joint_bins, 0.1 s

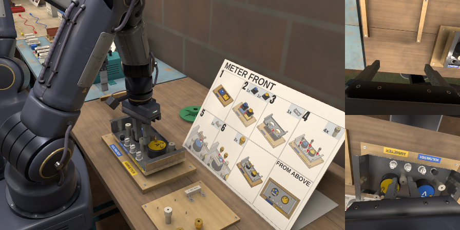R joints -21 32 8 120 -34 43 -139, 350 -63 82, 1 0 -100, -26 96 0, 24. L joints -16 6 -14 124 -24 53 17, 335 238 151, 1 0 -100, 1 -100 0, 110. Torso joints 472. Base. Camera 15 -777 595, 45 74 -49, 85 -52 0

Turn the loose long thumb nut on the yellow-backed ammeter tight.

129 128 129 128 127 128 125 1 128 128 128 128 128 128 128 255 128 128 128 128
